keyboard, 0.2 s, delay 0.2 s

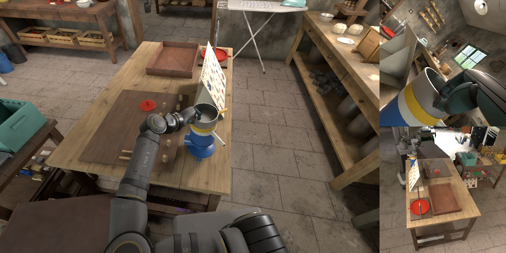R 18 502 472, 35 88 33, 66 -48 58, 0, tips 13 34 104, 18 46 106, 3 47 105. Base. Head -6 49. Camera 740, 0 75 66, 100 0 0

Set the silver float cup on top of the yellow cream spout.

> z8 thumb 0 -3 0 index 0 3 0 middle 0 3 0
